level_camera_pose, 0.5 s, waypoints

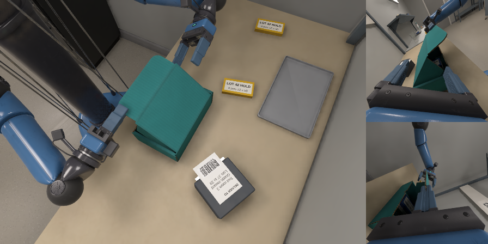R -194 506 244, 50 0 87, 21 -97 -12, 2. L -28 535 415, -41 20 -89, -61 66 44, 89. Base. Camera 679, -6 92 38, 100 7 0
R451626311550500587521403488002 L493634354459520411439566544089 B500500500

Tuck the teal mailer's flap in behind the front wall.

R451631311549500587489401506000 L492631354464534413420537548094
